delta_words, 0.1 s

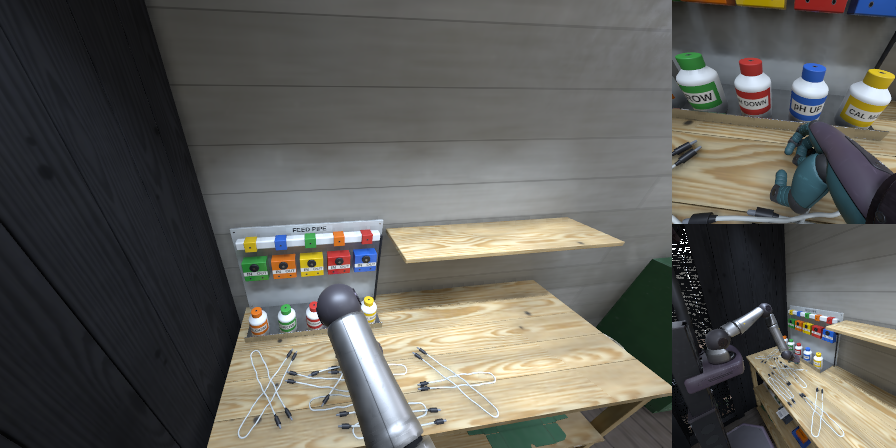R 4 888 572, -53 85 4, 8 0 100, 13, tips 17 27 107, 17 67 108, 6 44 74, -10 40 66, -22 39 60. Base. Camera 928, 0 47 88, 100 0 0

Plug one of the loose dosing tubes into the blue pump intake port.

R left 7 up 9 near 9 ccw 3 open 1t500499499i501500500m500500500r500500500l500500501 B500500500
